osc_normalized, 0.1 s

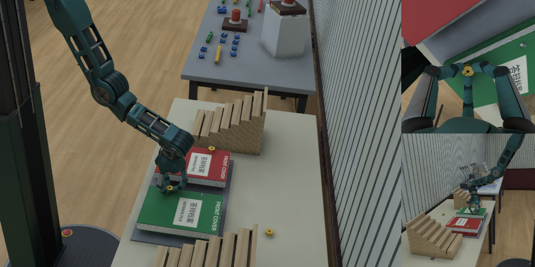R 421 -46 816, -1 0 -100, 55 -83 -1, 17, tips 0 -17 150, 14 8 150, -15 8 151. Base. Camera 656 -1265 1900, -10 82 -57, 99 16 6

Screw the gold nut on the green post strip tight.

[0.000, 0.000, 0.000, 0.000, 0.001, -0.127, 0.96, 0.000, 0.000, 0.000, 0.000, 0.000, 0.000, 0.000, 0.000, 0.000, 0.000, 0.000, 0.000]
